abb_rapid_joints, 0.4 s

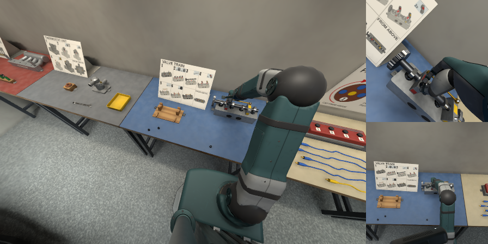R joints -2 33 107 3 0, 645 35 136, 0 0 -100, 100 4 0, 1, tips 13 35 124, 18 57 125, 6 44 70. Torso joints 702. Base. Camera 8 191 780, 52 14 -84, 26 -97 0
MoveAbsJ [-1.9,32.7,107.0,3.4,-0.2], vmax, fine, tool0;
g_MoveTo 0.6;
Set_thumb [12.8,35.0,124.5];
Set_index [17.5,57.2,125.3];
Set_middle [6.4,44.2,70.2];
Set_torso [702.1];
Set_base [0.0,0.0,0.0];

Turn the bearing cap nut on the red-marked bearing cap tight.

g_MoveTo 7.0;
Set_thumb [16.6,30.8,124.7];
Set_index [15.4,62.8,125.3];
Set_middle [6.5,44.1,69.3];
Set_base [0.1,0.0,0.0];
